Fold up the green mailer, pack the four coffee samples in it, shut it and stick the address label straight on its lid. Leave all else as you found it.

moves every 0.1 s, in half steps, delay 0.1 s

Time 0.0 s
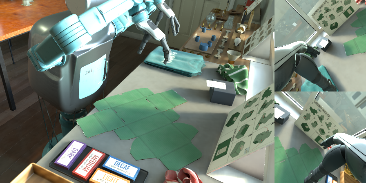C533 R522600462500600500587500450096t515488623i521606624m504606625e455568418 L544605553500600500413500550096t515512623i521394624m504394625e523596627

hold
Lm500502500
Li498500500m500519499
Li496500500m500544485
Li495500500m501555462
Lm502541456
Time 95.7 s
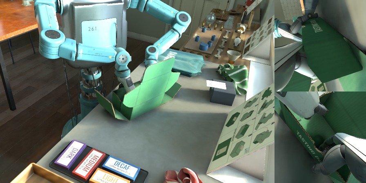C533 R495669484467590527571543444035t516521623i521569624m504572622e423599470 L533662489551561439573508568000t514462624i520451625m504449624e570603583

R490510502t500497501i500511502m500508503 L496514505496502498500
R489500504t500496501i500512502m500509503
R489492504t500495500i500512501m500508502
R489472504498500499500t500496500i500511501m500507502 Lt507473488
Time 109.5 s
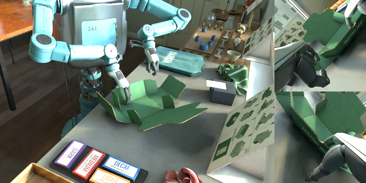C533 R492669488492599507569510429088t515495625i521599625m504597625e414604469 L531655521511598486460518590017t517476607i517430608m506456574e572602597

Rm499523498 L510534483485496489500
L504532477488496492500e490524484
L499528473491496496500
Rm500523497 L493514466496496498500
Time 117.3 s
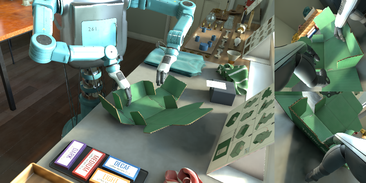C533 R493669487493600506570509429087t515495625i521598626m504597624e414604469 L541648486501600497548502588017t517476606i517430607m506457574e570587573

Ri500502499m500486501 L532492435505546502500e451514410
Rm500489501 L520492456504532502500
Rm500491501 L508498482500514500500
Rm500493501
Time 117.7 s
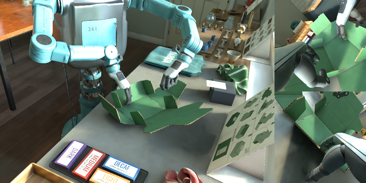C533 R493669487493600507570510429085t515495625i521598625m504591625e414603469 L546646476499600501569500572017t517476606i517430607m506457574e563588561

Rm500494502
Ri500503500m500495502
Rm500496502
Rm500498502
Rm500499502 L500500500
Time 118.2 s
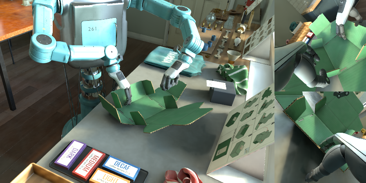C533 R493669487492599507570510429087t515495625i521601625m504592625e414603469 L547646476500600500570500571017t517476606i517430607m506457574e563589560

Rm500500502
Ri500499500m500501502
Rm500502503
Ri500498500m500503503
Rm500505503 Lt500500501i500499502m500500501
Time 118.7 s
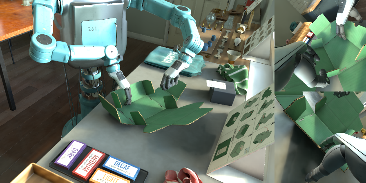C533 R492669487492599507570510429087t515495625i521601625m504593625e414603469 L546646476500600500570500571017t517476606i517430607m506457574e563588561

Ri500498500m500506502 Lt501504507i499494509m500500508
Ri500499500m500506502 Lt502515516i500481517m499494527
Rm500507502 Lt499527516i503471514m498468545
Rm501508502 Lt499530510i505475507m499446541
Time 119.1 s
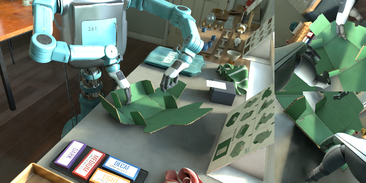C533 R492669488492599507569510429087t515495625i521598625m504594625e414603469 L546646476500600500570500571034t518485618i516416622m505455593e563588561

Rm501509502 Li503488501m500450523
Rm501510502 Lt498510499i502494499m499470505
Rm500510502 Lt498504499m499483500
Rm500511502
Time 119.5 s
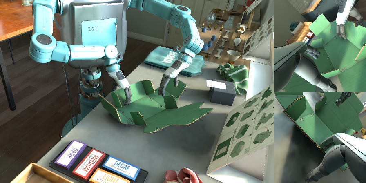C533 R492669488492599507569510429087t515495625i521599625m504595625e414603469 L546646476500600500570500571096t516510623i521396625m505401625e563588561

Rm500512501
Lt500501500m500499500
Rm500513501
Ri500499500m500507501 Lt500494501i500505501m500502499
R496526498511500509500t500502501i500497501m500501501 L502508496t500488501i500511501m500507499
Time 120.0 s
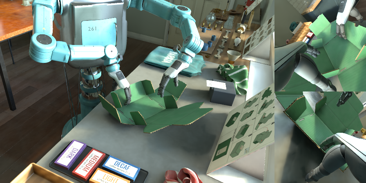C533 R492669488492599507569510429087t515495625i521599625m504596625e414603469 L546646476500600500570500571096t515512623i521394624m504394626e563588561

R501526494515500511500t500507501i500494501m500498500 L503514497t500488501i500515501m500512500
R501526494516500514500m500498501 L504518495t500487500i500513500m500513500
R498526495515500516500 L504518495t500488500i500512500m500513500
R497526497515500516500t500503500i500497500m501500500 L504518495t500487500i500512500m500512500
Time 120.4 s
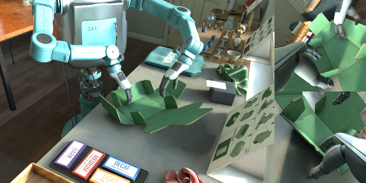C533 R493669487490599511569515429076t515501626i521593626m504591625e415603469 L547648476500600500570500571072t515496624i521411625m504407625e562590560

R497528497515500516500t500504500i500496500m500499500 L506516496t500486500i500512500m500512500
R497528497514500517500t500505500i500496500m500499500 L506516496t500488500i500512500m500512500
R496528498514500517500t500506500i500496501m500498500 L504516495t500490500i500507500m500512500
R494528499514500517500t500507499i500495500m500497500 L504516495t500497500i500505500m500510500
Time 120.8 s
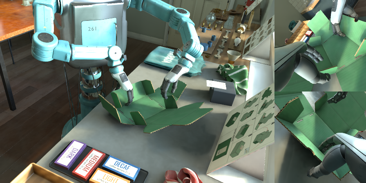C533 R495668485486598517568522430065t515507626i520587625m504587625e417601469 L547652475500600500570500571039t515480624i521427625m504424625e561592559

R494528499514500517500t500507499i500495500m500497500 L504516495500498500500t500498500i500504500m500505500
R494528499514500517500t500509499i500493500m500495500 L503518497t500497500i500503500m500503500
R493528501512500517500t500508499 L503518497t500496499i500503499m500501500
R492528503512500517500t501513498i500489500m500492500 L503516497t500499500i500501500
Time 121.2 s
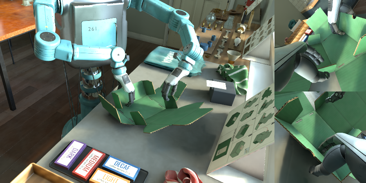C533 R496668484482596521567528431053t515515625i521582625m504583625e419601469 L548655475500600500569500572032t515477624i521431625m504430625e561593559

R490528502512500517500t501512498i500488500m500491500 L503514497t500497500i500502500m500501500
R490528502512500517500t500507499i500490500m500492500 L503516497t501492498i500505499m500503499
R492524503512500517500i500495500m500495500 L502516496t500500501i500499500m500501500
R492524503512500517500t499500500i500498500m500498500 L502512496t500502500
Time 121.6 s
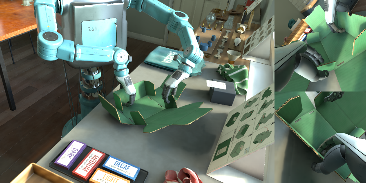C533 R497668483475593527565536433034t516524623i521572624m504574624e422600470 L549658475500600500569500572023t516471623i521435625m504432625e559595558

R493524501511500514500t500497501i500502501m500501501 Lm500499501
Rt500494501i500505501m500504501 Lt500502500
Rt500495501i500506502 Lt500499500i500501500m500501500
Rt500497501i501507502m500506502 Lt500496500i500504500m500505500
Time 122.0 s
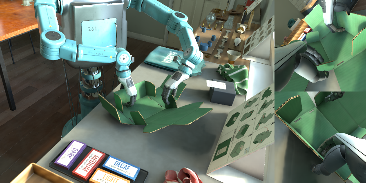C533 R497668482472591530564540434040t515517624i521571624m504573624e424600471 L549659474500600500569500572029t515475624i521431625m504431625e559596558

Ri501509502m500507502 Lm500505500
Ri501510502m500508502 Lt500496500i500504500m500505500
R489526504506498507500i501511502m500509502 Lt500497500i500504500m500505500
Ri501512502 Lt500497500i500504500m500505500
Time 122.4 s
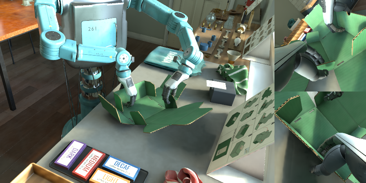C533 R497668483472591530563541434043t515514625i521572624m504573624e424600471 L549658474500600500569500572019t515471624i521436625m504437625e559596558

Rt501502500i501513503m500510503 Lt500497500i500504500m500505500
R491526505i501514503m499511503 Lt500497500i500504500m500505500
Ri501515502m499512503 Lt500496500i500504500m500505500
Rt500502499i501517501 Lt500496500i500505500m500505500
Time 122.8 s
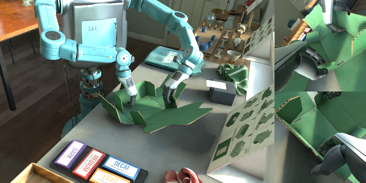C533 R497668482472591530564541435043t515515625i520572625m504574625e424600471 L549658474500600500569500572010t515467624i521440625m504443626e559596558

Ri502518501m500512502 Lt500496500i500505500m500506500
R489528504t500502500i502519501m500513503 Lt500496500i500505500
Ri502519501m500513502 Lt500501500i500505500m500500499
Ri502520500m500513502 Lt500495498i500502499m500503498
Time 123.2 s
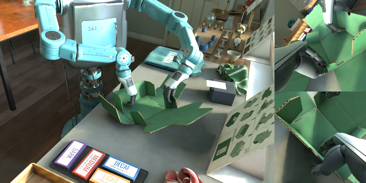C533 R497668483472591530564541435042t515517624i521573625m504575625e424600471 L549658474500600500569500572003t515465625i521446626m504447627e559596558

Ri502521500m500514502 Lt501488496i499506497m500505497
R492528503504500506500i503521501 Lt502482493i499508495m501508496
R492528503i503522501m499514503 Lt502483494i499508496
Lm501509496
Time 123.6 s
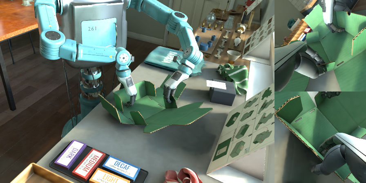C533 R497668483472591529564541434043t515517625i521574625m504576625e424600471 L548658474500600500569500572000t515462623i520449624m505446626e559596558

Rt500500499i503523500 L502502496t502485495
Ri503523500 L500502496
Ri503524500m499514503 L500502496
Rt499499500 L500502496
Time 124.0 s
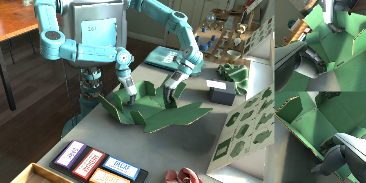C533 R497668483472591529564541434043t515517624i521574625m504577625e424600471 L548658474500600500569500572000t515462624i520449624m505447626e559596558

Ri503525499 L500502496
Rt499499501i503526499 L500502496
Rm499514503
Ri504527499
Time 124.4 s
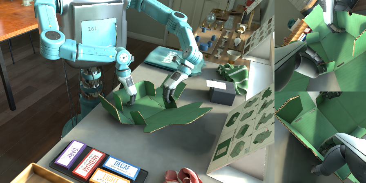C533 R497668483472591529564541434045t515515624i521575625m504577625e424600471 L548658474500600500569500572000t515462624i520449624m505447626e559596557

Rm499514503
Rt500501500i504528499
hold
Ri504529498 L504502495
Rt501502500
Ri504529498
Ri504530498m498514504
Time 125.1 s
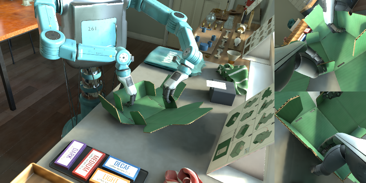C533 R497668483472591529564541434046t515516625i521575625m504578625e424600471 L548658474500600500569500572000t515462624i520449624m505447626e559596557

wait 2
R496520500505496504500i504530498 L503504497
R496508498503494503500t500498500i504533497m498516503
R496500498499494502500t500497500i504532496m499517502
R496496498496494498500i503526495m499514500e494488493
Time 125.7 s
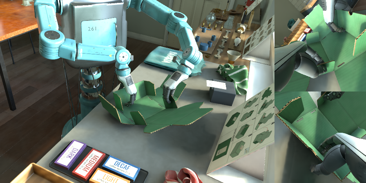C533 R497666483471592528566540436054t515516625i523587626m503584628e423599470 L548658474500600500569500572000t516461624i520449624m505448625e559596557

R498498499497496497500t500495500i501520495m500511499 L501502498
R500502500497496497500t500493500i500512496m500511499
R500500500495496496500i498494501m501508499
R500502500495496496500t500496500i497490504m501509498
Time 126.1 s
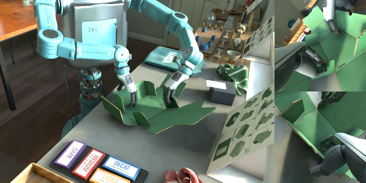C533 R496666483474594524569535437079t515510625i525611621m503596627e421598469 L548658473500600500569500572000t516461624i520448624m505448625e559596557

R499502497495496496500t500504500i497484505m501500498
R499502497496496494500t500507500i498486504m501495499
R499500497494496493500t501513500i499485502m500491500
R499502497494496493500t501511499i499490501
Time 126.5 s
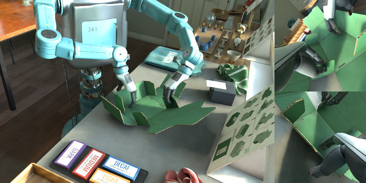C533 R496666482477595519573530438067t515513625i521593626m504597625e419598469 L548659473500600500569500572000t516461624i520448624m505448625e559596557

R500502496496496494500t500502500i500496500m500497500
R500504496496496494500t499488500i500504499
R499510497497496497500t499481500i500507498m500501499
R498520499498496499500t499484500i500506499m500501500
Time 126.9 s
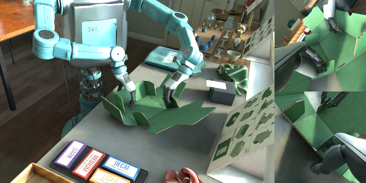C533 R496666481481597516575525439058t516517625i521587627m504592626e418599468 L548659473500600500569500572000t516461624i520448624m505448625e559596557

R500524500 Lt500486494i500509496
R500526500t500499500i500499500m500498500
R500526500504500506500
R501526498508500512500i501500500m500497500
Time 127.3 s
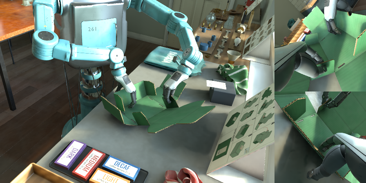C533 R497668481483598513577522440073t515501625i520588626m504590625e417600469 L548658474500600500569500572000t516461623i520448624m505448625e559596557

R501524498510500516500i501500500m500499500
R499524497510500516500t500507500i501497500m500498500
R499524497510500516500t501513500i501494500m500496500
R498524499510500516500t501520499i501490500m500495500
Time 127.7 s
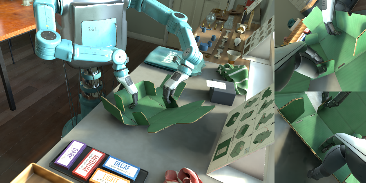C533 R499668480478596517576528441062t515506625i520582625m504584624e421599469 L548659474500600500569500572000t516461623i521448624m505448625e559596557

R498524499510500516500
R498524499510498516500t501511499i500492500m500495500
R498522499510498516500t500508499i500493500m500493501
R497520501509500515500i500494500m500493501
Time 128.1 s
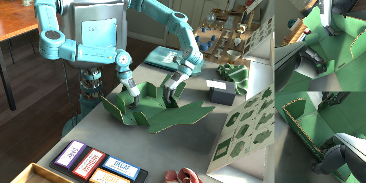C533 R500668478472593522574536443037t516522624i521571624m504577623e425599471 L548659474500600500569500572000t516461623i521448624m505448625e559596557

Rt500502500i500497501
R494516504506500507500m500498502
Ri500501501
Rt500499501m500500502
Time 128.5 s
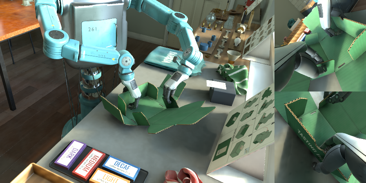C533 R501669478468591525572540444027t516525623i521565624m504569623e427599471 L548659474500600500569500572000t516461623i521448624m505448625e559596557

Rt500498501i500503501
hold
Rt500498500m500503502 L500502500501498498500t500483494i499511495m500508496
Ri500504501 L503506503497494497500t501478491i499514493m500510495
L502508510492492490500t501477490i499515493e524488533
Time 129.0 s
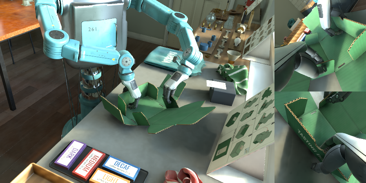C533 R500669478468591525572541444029t515522624i521565624m504567624e427599472 L548659474501600500569500573000t516461623i520448624m505448625e560596558

L492510518481492474500i500516492
L478512523474496462500t502477490m501511494
L473516525473498463500i499514494
L476520524472500470500
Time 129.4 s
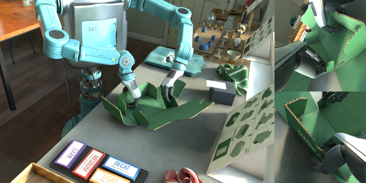C533 R500669478468591525572541444030t515521624i521565624m504567624e427599472 L546659476521596485565498576000t514461623i519449624m505448626e567589568

L478522525471502476500i500515493m500512494
L479526528471504482500
Rt500499500 L480528528469506486500
L484528526472510494500t503476489i496511494m500510494
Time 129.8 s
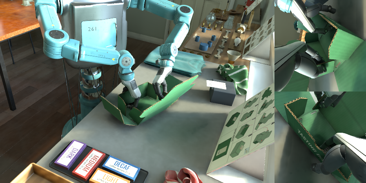C533 R500669478468591525572541444030t515521624i521565624m504567624e427599472 L543660480536587467566502575000t515461623i524450624m504449625e570593574

L487526523478512501500i495509495
L494520513488508503500
L499512506t506476490i497513494m503509496
Lt507477490i497515493
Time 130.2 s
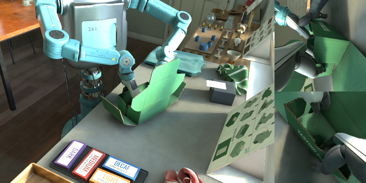C533 R500669478468591525572541444031t515520624i521565624m504567624e427599472 L540663483535579449571513569000t513460623i522449624m502448625e570603584

L499508502502500501500m502511495
Li495513493m500512494
hold
L500508500500500500500
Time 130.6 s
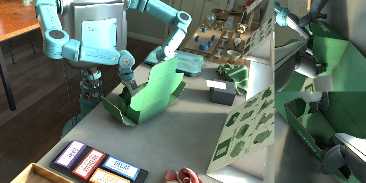C533 R500669478468591525572541444031t515520624i521565624m504567624e427599472 L540663484535579449571513569000t514461623i526450624m502448625e570603585

L499512502490502493500i495513493m504510495
L500516504478504486500
L498516505476500480500
L497516503480494476500t506476489m500511494
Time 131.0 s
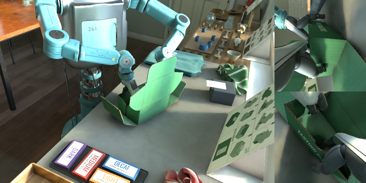C533 R500669478468591525572541444031t515520624i521565624m504567624e427599472 L540664484538572442573515567000t515461623i527450624m504448625e569608588

L496514498487488475500e474548508
L499512497493486477500
L500510496496490485500t507475489i493514493
hold
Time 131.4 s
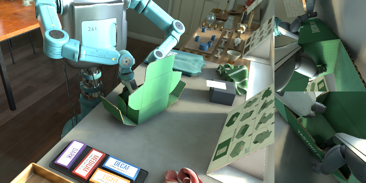C533 R500669478468591525572541444031t515520624i521565624m504567624e427599472 L540664484553559439570510570000t515462623i527451623m501448625e564618591

L503512499
Lt508476489
R494514504
R493508506t500499500i500506501m500505501
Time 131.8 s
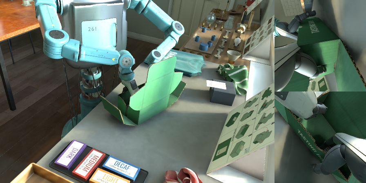C533 R500669478468591525572541444031t515520624i521565624m504567624e427599472 L540664484555558440569509572000t514461623i517450624m501448626e564618591

R490498507t500495500i500512501m500510501
R490490507t500492500i500515501m500513501
R494480504i501514501m500511501
R496446505494498493500i501511500m500508500e485466484 Lt507476489i503514493
